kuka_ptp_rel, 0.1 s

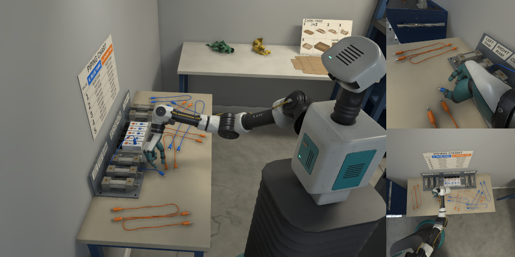R joints 36 36 64 74 -92 -32, 512 -374 924, -25 40 -88, 85 53 0, 14, tips 15 26 124, 16 67 125, 6 43 74, -10 40 66, -22 39 60. Torso joints 399. Base. Camera 569 582 1864, -17 -77 -61, -98 20 2

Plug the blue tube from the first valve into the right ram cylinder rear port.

PTP_REL {A1 0.26, A2 -0.15, A3 -0.46, A4 -0.21, A5 -0.23, A6 -0.35}
GRIP(13.6)
